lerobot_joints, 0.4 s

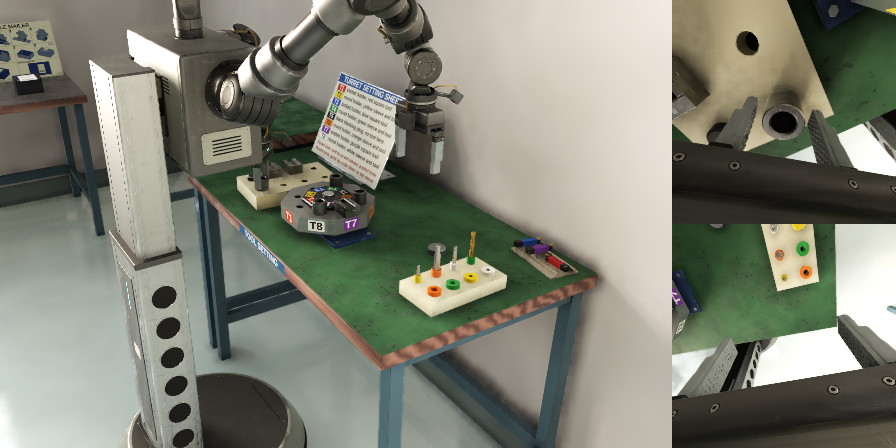R joints -18 137 10 128 -50 25 150, 384 -424 352, 0 0 -100, 0 -100 0, 110. L joints 84 36 -121 132 -66 -26 -45, 332 252 71, 0 0 -100, -73 -69 0, 56. Torso joints 811. Base. Camera -513 -1501 889, 48 75 -45, 84 -54 0
{"right_j1.pos": -18.1, "right_j2.pos": 136.9, "right_j3.pos": 10.1, "right_j4.pos": 128.2, "right_j5.pos": -50.1, "right_j6.pos": 25.2, "right_j7.pos": 149.6, "right_grip.pos": 100, "left_j1.pos": 83.8, "left_j2.pos": 36.5, "left_j3.pos": -120.8, "left_j4.pos": 132.4, "left_j5.pos": -66.3, "left_j6.pos": -26.4, "left_j7.pos": -45.1, "left_grip.pos": 51, "t1.pos": 810.8, "forward.pos": 0.0, "left.pos": 0.0, "turn_left.pos": 0.0}

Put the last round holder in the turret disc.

{"right_j1.pos": -18.2, "right_j2.pos": 136.9, "right_j3.pos": 10.1, "right_j4.pos": 128.2, "right_j5.pos": -50.1, "right_j6.pos": 25.2, "right_j7.pos": 149.6, "right_grip.pos": 100, "left_j1.pos": 84.3, "left_j2.pos": 36.4, "left_j3.pos": -120.7, "left_j4.pos": 132.8, "left_j5.pos": -66.6, "left_j6.pos": -25.9, "left_j7.pos": -44.6, "left_grip.pos": 26, "t1.pos": 810.9, "forward.pos": 0.0, "left.pos": 0.0, "turn_left.pos": 0.0}
